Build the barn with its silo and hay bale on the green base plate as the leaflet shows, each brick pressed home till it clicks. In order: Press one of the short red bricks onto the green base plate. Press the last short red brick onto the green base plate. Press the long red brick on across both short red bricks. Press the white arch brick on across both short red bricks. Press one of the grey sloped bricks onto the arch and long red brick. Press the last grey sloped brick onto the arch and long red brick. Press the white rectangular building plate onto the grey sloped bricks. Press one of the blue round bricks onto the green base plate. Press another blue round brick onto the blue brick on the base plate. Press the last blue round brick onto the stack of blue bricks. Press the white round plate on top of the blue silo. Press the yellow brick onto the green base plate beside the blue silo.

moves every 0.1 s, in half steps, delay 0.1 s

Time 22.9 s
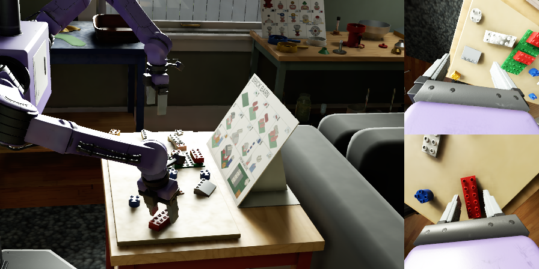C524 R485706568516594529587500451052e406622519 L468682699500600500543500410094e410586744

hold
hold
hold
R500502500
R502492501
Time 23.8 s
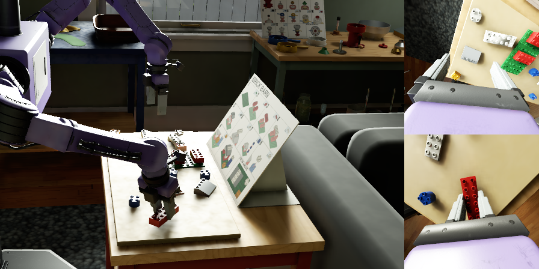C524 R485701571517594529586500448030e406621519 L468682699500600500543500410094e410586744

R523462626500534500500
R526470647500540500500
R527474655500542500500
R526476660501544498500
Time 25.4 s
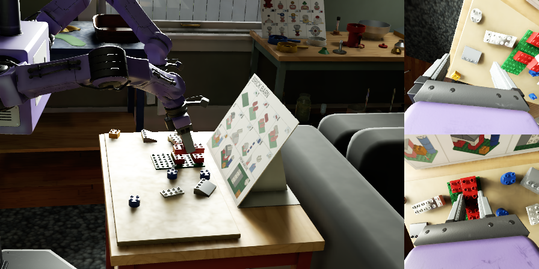C524 R499696653533594508525500403030e446610581 L468682699500600500543500410094e410586744

R502510501500502500500
hold
hold
hold
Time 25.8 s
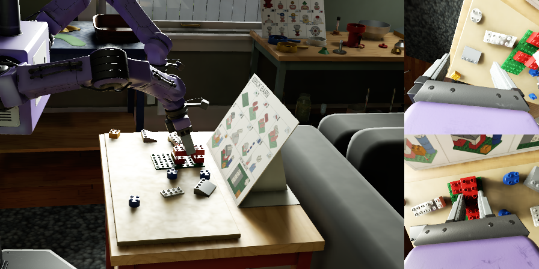C524 R499697653533594508525500403030e446611582 L468682699500600500543500410094e410586744

R498510499500498500500
R496514499
R500516500
R506510500500498500500
R503506503
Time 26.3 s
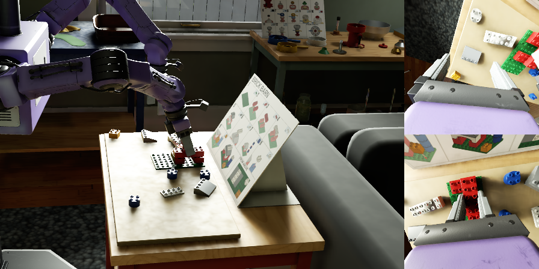C524 R499699653533594508526500403030e446612582 L468682699500600500543500410094e410586744

R500506503
R497506500
R498506496
R500506500
R502508501
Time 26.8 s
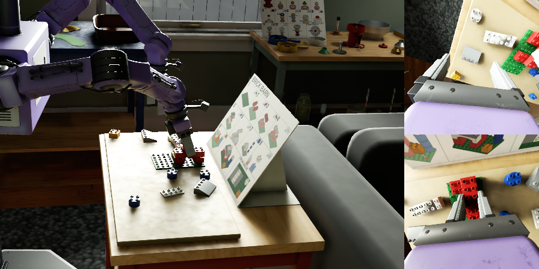C524 R499699653533594509526500403030e446612582 L468682699500600500543500410094e410586744

R502510501
R500514500
R500524500500500503500
R500534500499500504500
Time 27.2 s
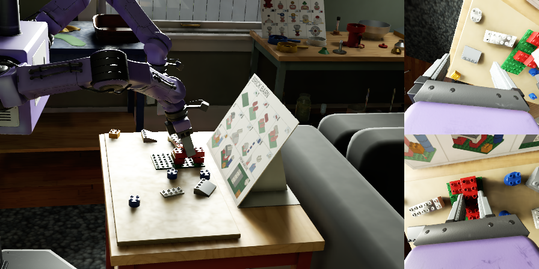C524 R499699653533594509526500403030e446612582 L468682699500600500543500410094e410586744

R500540500
R500544500
hold
hold
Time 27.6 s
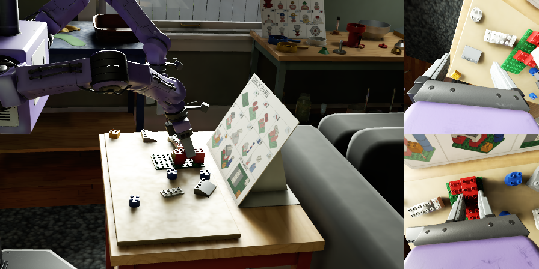C524 R499700653533594509526500403030e446613582 L467681699500600500543500410094e410586744

R500540500498500506500
hold
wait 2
R500522500500500503500
R500508500500500500500
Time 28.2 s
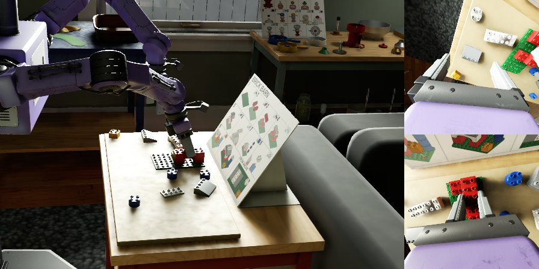C524 R499700653533594508526500403030e446613582 L467681699500600500543500410094e410586744

R498504499
R500504500500500500513
hold
hold
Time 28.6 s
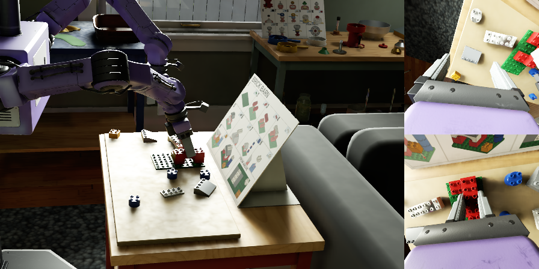C524 R499700653533594508526500403044e446613582 L468682699500600500543500410094e410586744

hold
R500498500
R498486499
R498470499500498500500e492472493 L497502500
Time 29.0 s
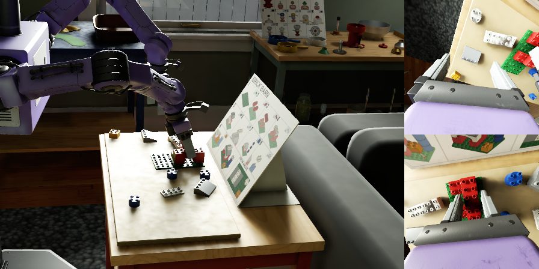C524 R499700653533594508526500403043e446612582 L468682699500600500543500410094e410586744

R495446488500490503500
R491430471499478504500 L500502497
R481430439496454507500 L513510491
R472442407494428513540 L530520478
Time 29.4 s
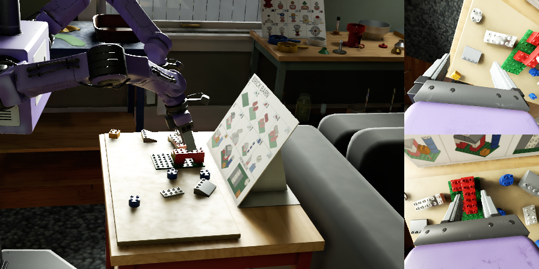C524 R498690650530595511535499406043e444606576 L468682699500600500543500410094e411586744

R464458382491408516500 L558540460
R459468367488396516500 L580558445
R454480363487392515500 L590572435
R454490360484390513500 L585578438501502498500
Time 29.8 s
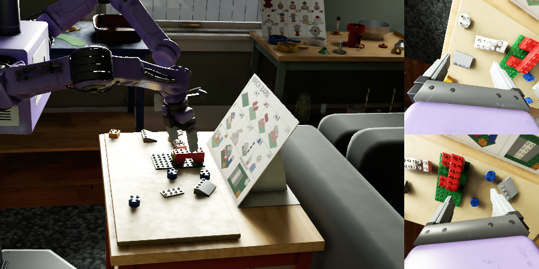C524 R492683630515597517577499436083e438604556 L479689692499600500543500410094e421592736

R453496362482390511500 L563568451
R456502367479394509500 L540554469
R461502389483410507500 L523532483
R470504416486432504500 L511518494498500499500
